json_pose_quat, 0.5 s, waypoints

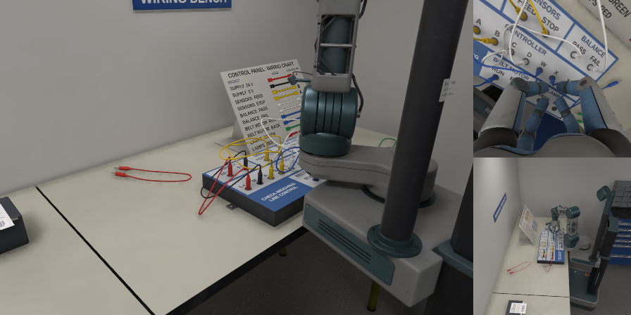R 390 -75 962, 1 0 -100, 4 -100 0, 26, tips 0 -23 157, 25 0 157, 0 22 158, -23 0 158. Base. Camera -371 663 1317, 79 -46 -41, -50 -86 0
{"arm": {"position": [0.390, -0.075, 0.962], "rotation": [0.000, 1.000, 0.022, 0.005], "gripper": 0.026, "thumb": [0.000, -0.023, 0.157], "index": [0.025, 0.000, 0.157], "middle": [0.000, 0.022, 0.158], "ring": [-0.023, 0.000, 0.158]}, "base": [0.000, 0.000, 0.000]}

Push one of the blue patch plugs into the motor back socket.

{"arm": {"position": [0.411, -0.115, 1.012], "rotation": [0.023, 0.967, 0.245, 0.059], "gripper": 0.013, "thumb": [0.000, -0.017, 0.155], "index": [0.015, 0.000, 0.154], "middle": [0.000, 0.013, 0.154], "ring": [-0.013, 0.000, 0.154]}}
